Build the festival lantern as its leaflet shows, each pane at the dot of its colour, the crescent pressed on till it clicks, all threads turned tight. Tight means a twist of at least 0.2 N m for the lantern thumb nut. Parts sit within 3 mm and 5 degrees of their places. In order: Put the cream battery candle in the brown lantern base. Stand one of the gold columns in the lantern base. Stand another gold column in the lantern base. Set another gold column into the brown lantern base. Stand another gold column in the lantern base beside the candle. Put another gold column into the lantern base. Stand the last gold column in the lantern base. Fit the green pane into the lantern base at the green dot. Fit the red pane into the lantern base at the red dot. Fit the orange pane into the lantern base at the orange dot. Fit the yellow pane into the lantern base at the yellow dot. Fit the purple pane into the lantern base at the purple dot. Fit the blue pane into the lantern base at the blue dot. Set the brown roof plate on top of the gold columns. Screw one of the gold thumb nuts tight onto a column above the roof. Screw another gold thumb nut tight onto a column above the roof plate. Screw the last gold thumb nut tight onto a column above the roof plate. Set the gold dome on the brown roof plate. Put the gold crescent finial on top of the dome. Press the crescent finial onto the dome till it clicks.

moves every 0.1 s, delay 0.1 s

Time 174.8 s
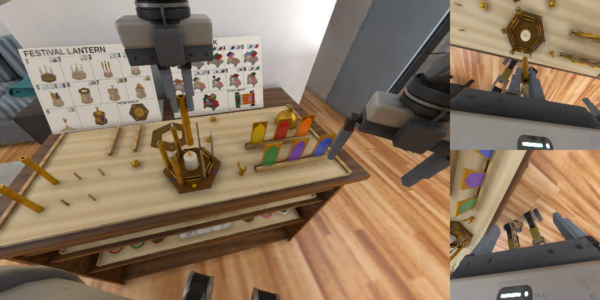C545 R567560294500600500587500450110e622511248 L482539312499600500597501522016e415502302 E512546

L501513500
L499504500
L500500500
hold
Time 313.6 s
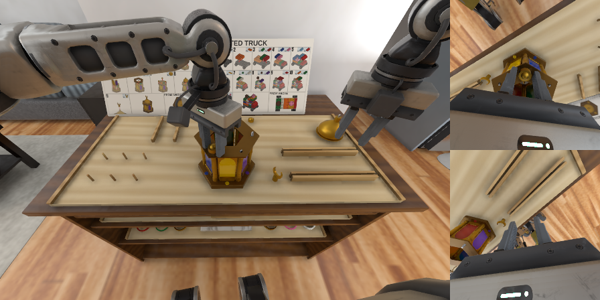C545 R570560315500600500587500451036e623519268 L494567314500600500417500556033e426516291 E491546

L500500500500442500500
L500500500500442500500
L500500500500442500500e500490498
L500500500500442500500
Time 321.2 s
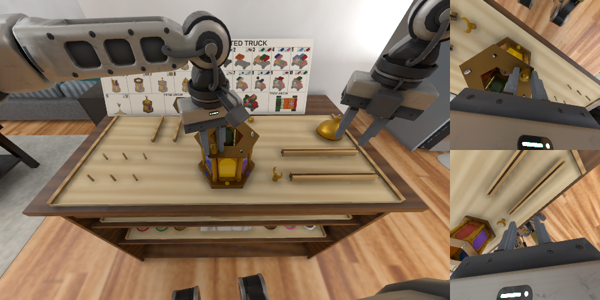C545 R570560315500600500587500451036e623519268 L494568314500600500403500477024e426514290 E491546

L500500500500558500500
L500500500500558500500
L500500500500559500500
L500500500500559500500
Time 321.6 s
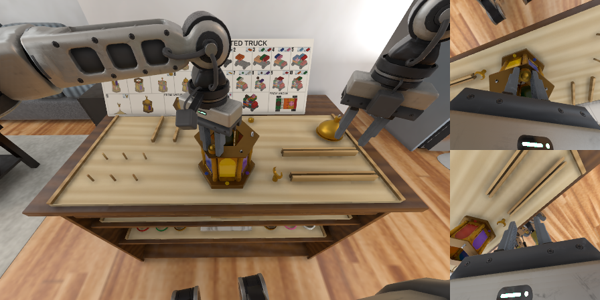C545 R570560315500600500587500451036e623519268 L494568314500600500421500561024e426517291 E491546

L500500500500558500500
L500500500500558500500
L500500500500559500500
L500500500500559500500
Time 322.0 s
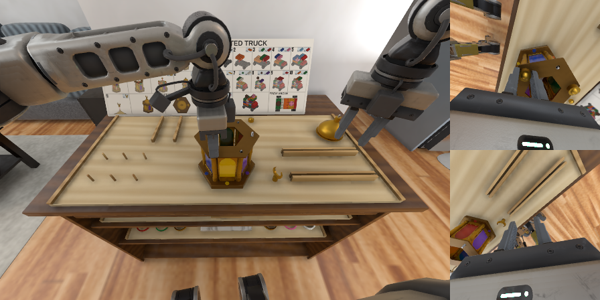C545 R570560315500600500587500451036e623519268 L494568314500600500498500600024e426519291 E491546

L500500500500558500500
L500500500500558500500
L500500500500559500500
L500500500500559500500
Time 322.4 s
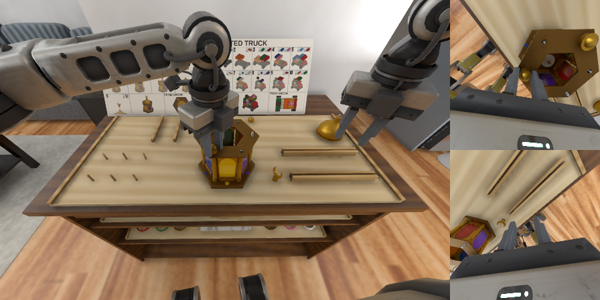C545 R570560315500600500587500451036e623519268 L494568314500600500577500564024e426521292 E491546

L500500500500558500500
L500500500500558500500
L500500500500559500500
L500500500500559500500
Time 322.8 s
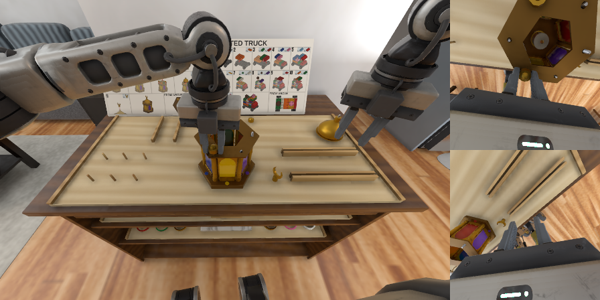C545 R570560315500600500587500451036e623519268 L494568314500600500600500492024e426523292 E491546

L500500500500558500500
L500500500500550500510
L500500500500511500509
L500500500500468500500
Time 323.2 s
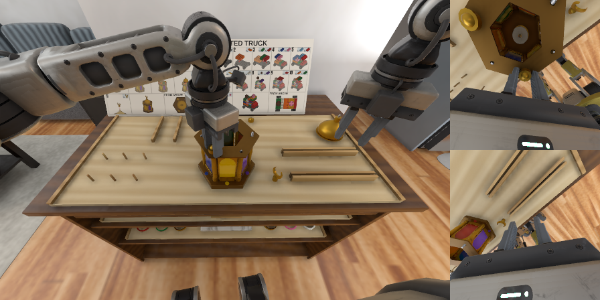C545 R570560315500600500587500451036e623519268 L494568314500600500559500419034e426524292 E491546

L500500500500449500500e501494500
L500500500500445500500
L500500500500445500500
L499500500500445500500
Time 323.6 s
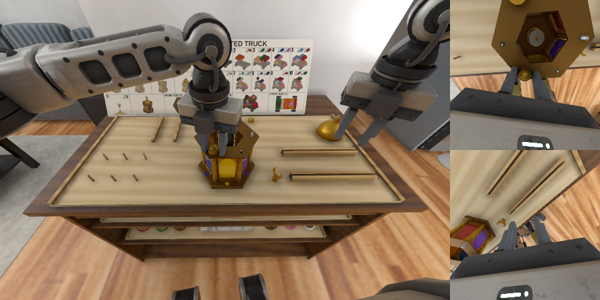C545 R570560315500600500587500451036e623519268 L494568314500600500598500482033e426523292 E491546

L500500500500445500500
L500500500500445500500
L500500500500445500500
L500500500500445499500
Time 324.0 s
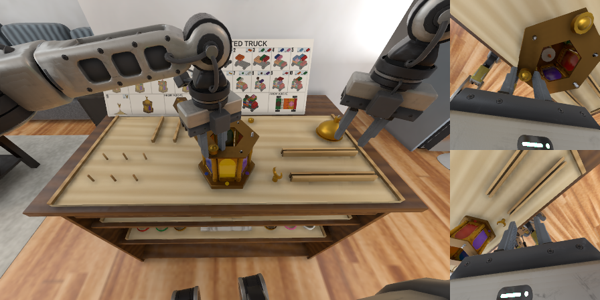C545 R570560315500600500587500451036e623519268 L494568314499600500579500561033e426522292 E491546

L500500500500445499500
L500500500500445500500
L500500500500445500500e500493499
L500500500500445500500
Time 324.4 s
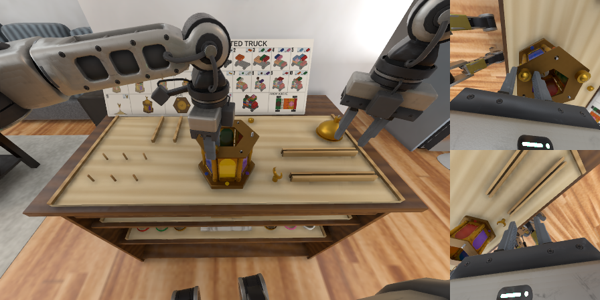C545 R570560315500600500587500451036e623519268 L494568314500600500507500600033e426520291 E491546

L500499500500445500500
L500500500500445500500
L500500500500445500500
L500500500500445500500
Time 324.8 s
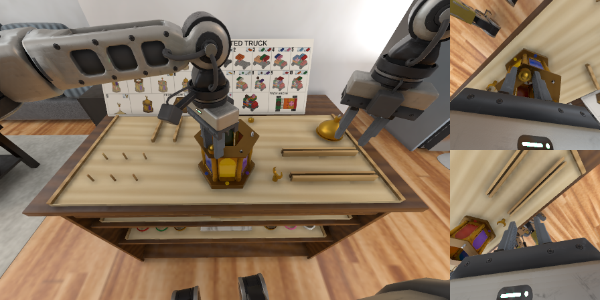C545 R570560315500600501587500451036e623519268 L494568314500600500438500579033e426518291 E491546

L500500500500445500500
L500500500500446500500
L500500500500446500500
L500500500500445500500
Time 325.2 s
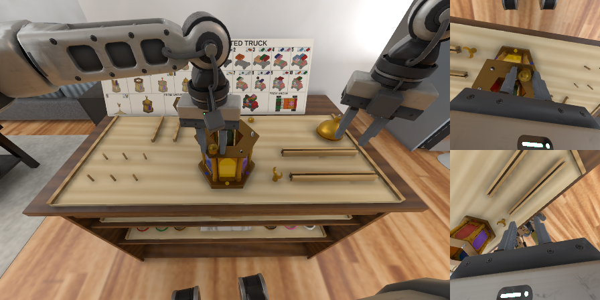C545 R570560315500600500587500451036e623519268 L494568314500600500400500497033e425516291 E491546

L500500500500445500500e500491498
L500500500500449500500
L500500500500468500500
hold
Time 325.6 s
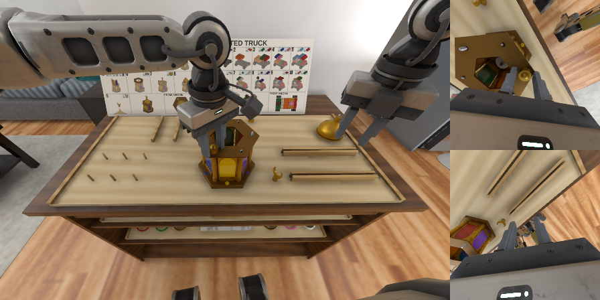C545 R570560315500600500587500451036e623519268 L494568314500600500430500428033e426512290 E491546

L500500500
L500500500500500500500
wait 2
L500500500500524500483
L500500500500548500500
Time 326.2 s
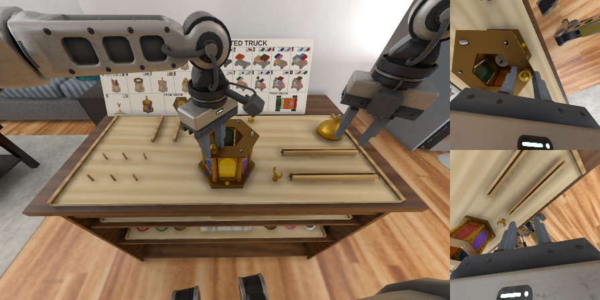C545 R570560315500600501587500451036e623519268 L494568314500600500430500429028e426512290 E491546

L500500500500555500500
L500500500500555500500
L500500500500556500500
L500500500500556500500
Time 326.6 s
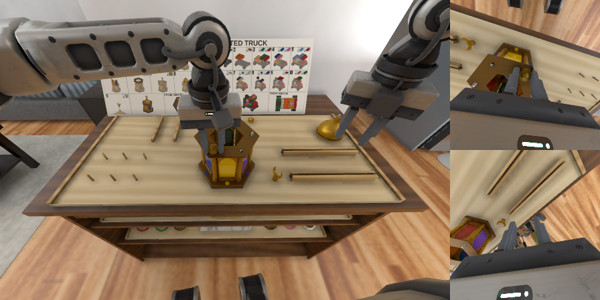C545 R570560315500600500587500451036e623519268 L494568314500600500400500504024e425515290 E491546

L500500500500556500500
L500500500500556500500
L500500500500556500500
L500500500500556500500
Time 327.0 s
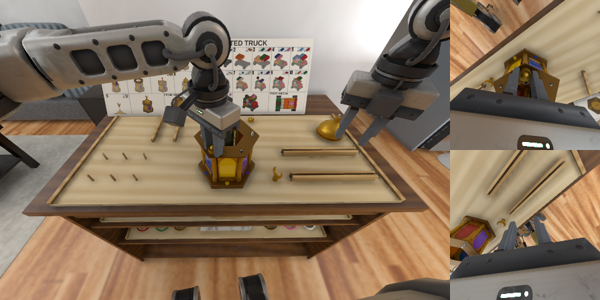C545 R570560315500600500587500451036e623519268 L494568314500600500430500571024e425518291 E491546

L500500500500556500500
L500500500500556500500
L500500500500556500500
L500500500500555500500
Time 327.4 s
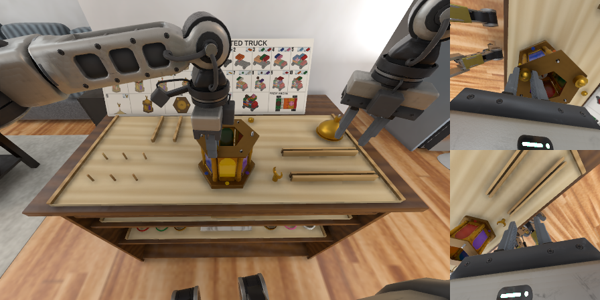C545 R570560315500600500587500451036e623519268 L494568314500600500518500598024e426520291 E491546

L500500500500551500500
L500500500500547500500
L500500500500545500500
L500500500500544500500
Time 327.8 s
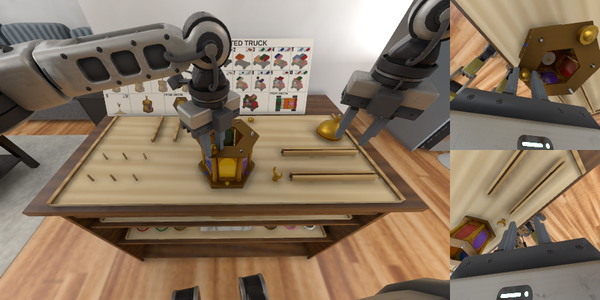C545 R570560315500600500587500451036e623519268 L494568314500600500581500559024e426521292 E491546

L500500500500544500500
L500500500500545500500
L500500500500545500490
L500500500500541500500
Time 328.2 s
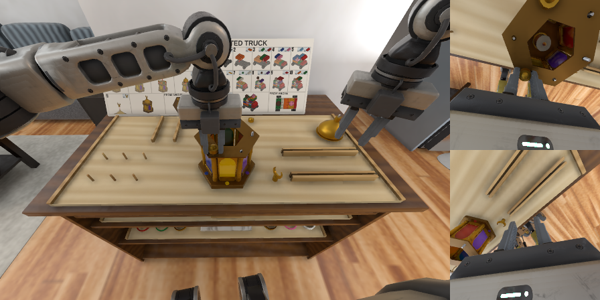C545 R570560315500600500587500451036e623519268 L494568314500600500600500496023e426523292 E491546

L500500500500526500500
hold
L500500500500503500500
L500500500500502500500
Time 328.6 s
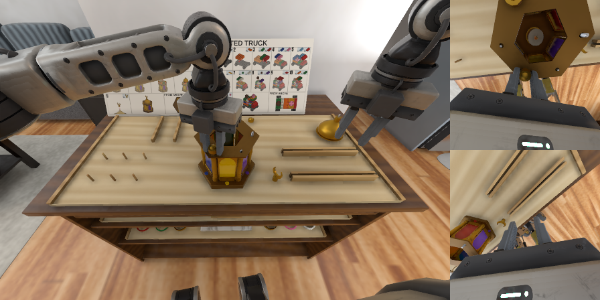C545 R570560315500600500587500451036e623519268 L494568314500600500594500467023e426523292 E491546

hold
hold
L500500500500502500513
hold
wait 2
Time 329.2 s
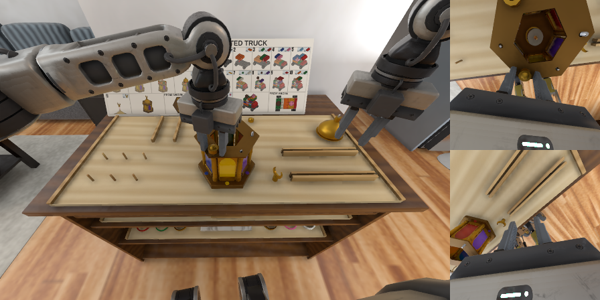C545 R570560315500600500587500451036e623519268 L494568314500600500594500465036e426523292 E491546

hold
hold
R494504511501497500500 L500488500
R488510523502494500500e490489517 L498475499500499500500
R483515532503491500500e486489523 L487469497500494500500e488473493
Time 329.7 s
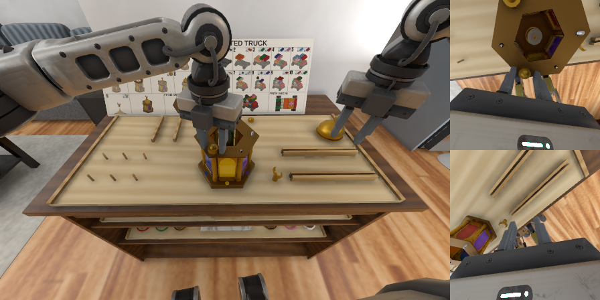C545 R568561318500600501589501454036e622518269 L494564314500600500594500465036e426522292 E491546

R479516538505490500500e483492527 L473470493500489500500e476470487
R477517541506489500500e480495529 L460482489500483500500e463484483
R476518542506489501500e478497529 L452498486500479500500e455498479
R476518542505489500500e476499529 L449505485499477500500
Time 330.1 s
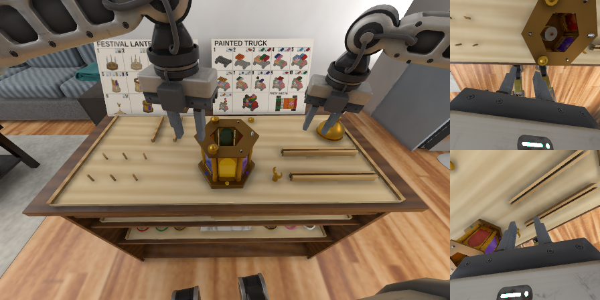C545 R558569335499600508595503469036e615514281 L480555310500600501599500485036e416513287 E491546

R477518542506489500500e474500528 L448505485499477500500
R477518542506489500500 L448506485500478500500
R477518542506489499503 L449506485500478501500
R477518542506489499500 L449505485499478501500
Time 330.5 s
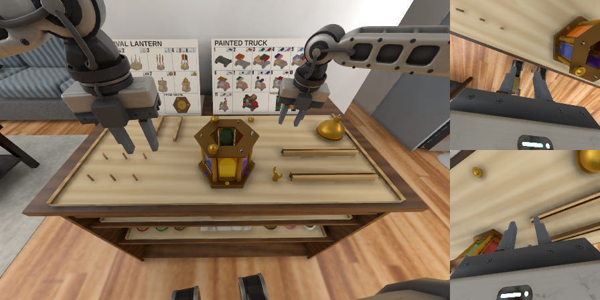C545 R548576353498599515599505485036e603514294 L457557303500600501598499520036e396515273 E491546

R477518542506489499500 L451505486499478500500
R477517541506489499500 L459505488500482500500
R477517541506489499500 L469504491500487500500
R478518542506489499500 L483501496499493501500
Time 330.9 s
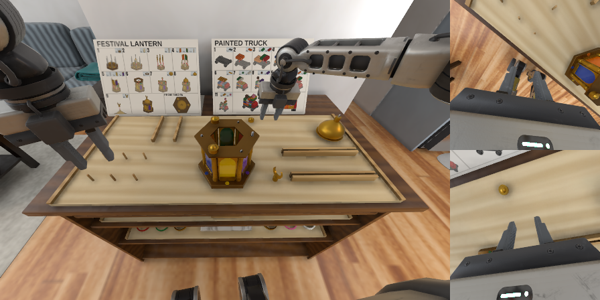C545 R538584371496597523600503502039e589518304 L438559297500600500588499548036e382519257 E491546

R478518541506490498500 L495500499
R481515534505491498500 L500500500500500500500
R486510525504493499500
R493505514
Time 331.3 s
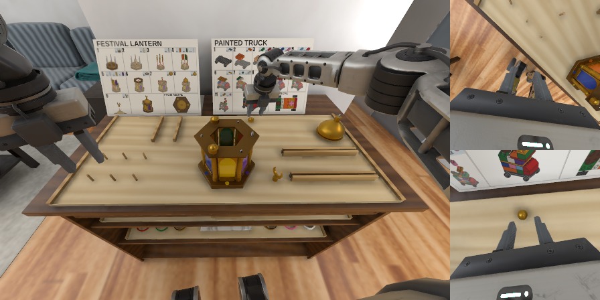C545 R529591387495596529598500517039e572526311 L435559296500600500586500552036e380520253 E491546

R498502505
R500501501501500500500
R500500500
hold
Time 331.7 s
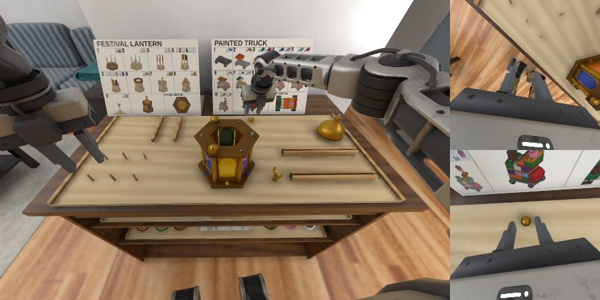C545 R528592390494595530598500519039e567528312 L435559296500600500586500551036e379520253 E491546

R500501500
R500508500
R500516500
R500519500
R500518500
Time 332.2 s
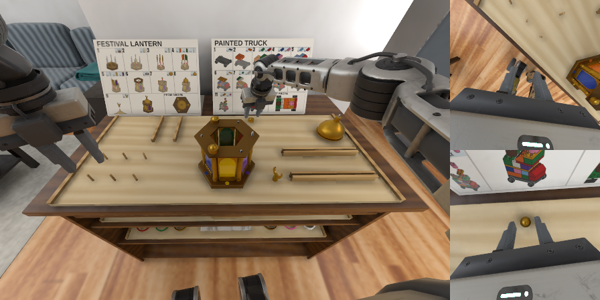C545 R528596389494595530598500519039e567530312 L435559296500600500586500551036e379520253 E491546

R500510500
R500503500
hold
R500500500500500500481
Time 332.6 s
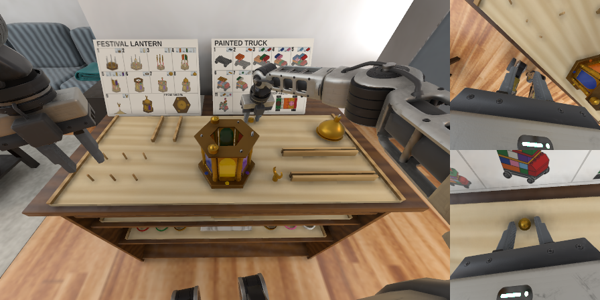C545 R528601390494595530598500519039e566532312 L435559296500600500586500551036e379520253 E491546

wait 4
R500500500500500500497
hold
hold
R500490500
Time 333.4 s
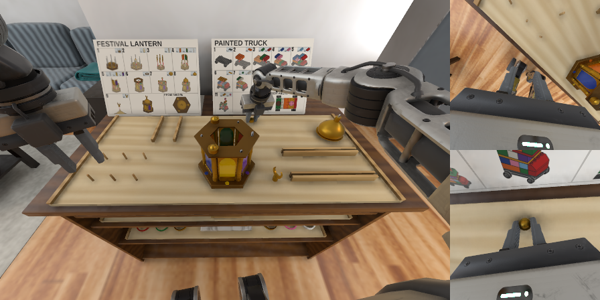C545 R528601390494595530598500519023e566532312 L435559296500600500586500551036e379520253 E491546

R499478499
R499465496
R498458490500499500500
R497460479499494500500e521472494
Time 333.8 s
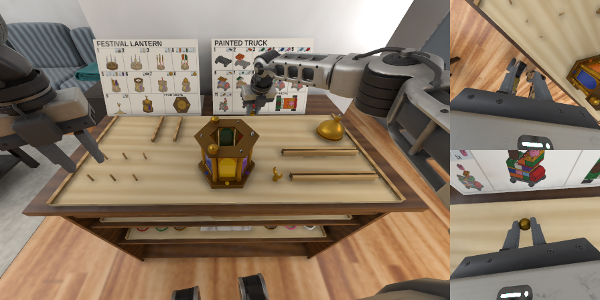C545 R527589388495595531598499519023e568528312 L435559296500600500586500551036e379520253 E491546

R495466468499488500500
R494474460499486500500
R493479456498486500500
R493482455498485500500
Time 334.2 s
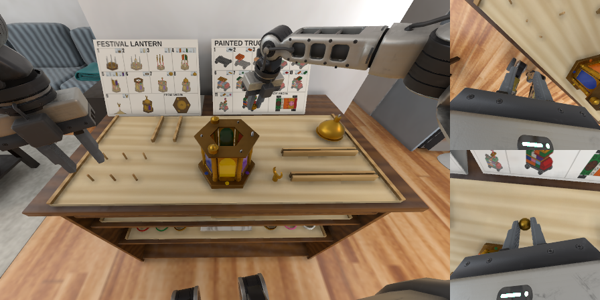C545 R525575373490595529593500536023e580517308 L435559296500600500586500551036e379520253 E491546

R493482454499485500500
R492482454499485500500
R492482454499485500500
R492482454500485500500e517490487
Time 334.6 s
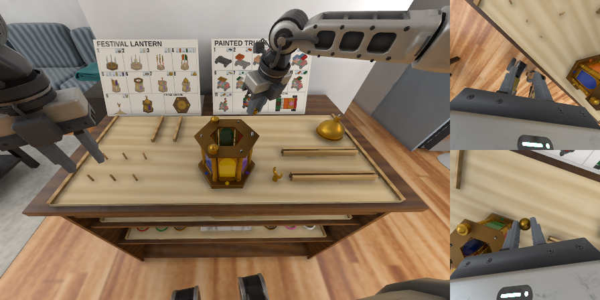C545 R522568356484595525585500553023e591512302 L435559296500600500586500551036e379520253 E491546

R493482454500486500500e515489487
R493484455500485501500e513492488
R493489459500486501500
R495502473500491501500
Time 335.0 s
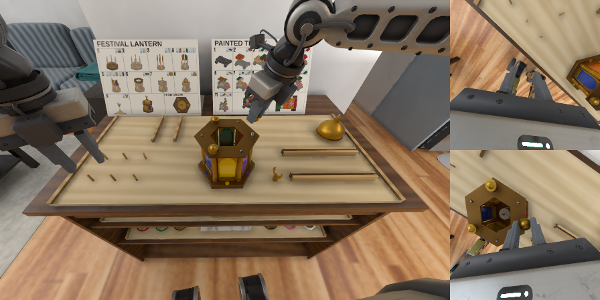C545 R519560333478595522569499572023e598508296 L435560296500600500586500551036e379520253 E491546

R498513488
R499511497
hold
R500500500
